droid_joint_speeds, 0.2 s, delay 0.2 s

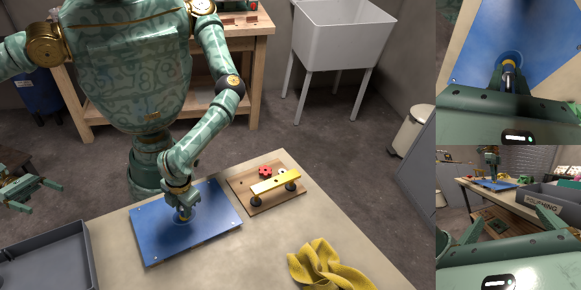R joints -1 78 -70 83 15 88 144, 267 -404 842, 71 70 -7, 69 -66 28, 110. L joints 74 -1 -87 59 -141 98 146, 510 -24 853, 0 0 -100, 91 42 0, 24. Torso joints 351. Base. Camera 1001 -131 1586, -66 30 -69, 43 90 -2

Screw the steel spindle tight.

[0.00, 0.00, 0.00, 0.00, 0.00, 0.00, 0.00, 0.00, 0.10, -0.01, -0.18, -0.02, 0.23, -0.13, -1.12, 1.00, 0.000, 0.000, 0.000, 0.00]
